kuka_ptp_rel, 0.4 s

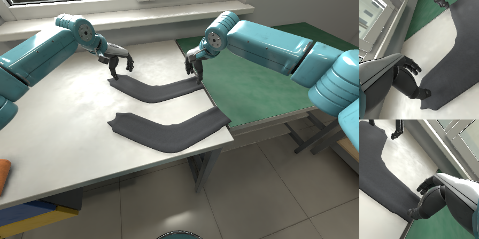R joints 103 16 -86 64 68 -59 28, 715 -55 836, 0 -2 -100, 91 41 -1, 58, tips 15 10 124, 21 83 125, 4 83 125. L joints 94 31 -68 59 71 -60 -10, 747 235 829, 7 12 -99, -84 54 1, 58, tips 15 -10 124, 21 -83 125, 4 -83 125. Torso joints 149. Base. Head 0 52. Camera 217 0 1193, 62 0 -79, 0 -100 0

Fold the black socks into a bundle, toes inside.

R: PTP_REL {A1 -0.62, A2 -2.41, A3 0.35, A4 -5.11, A5 0.48, A6 0.75, A7 -1.90}
R: GRIP(58.3)
L: PTP_REL {A1 -0.02, A2 -0.12, A3 0.00, A4 -0.17, A5 -0.03, A6 0.05, A7 -0.05}
L: GRIP(57.3)
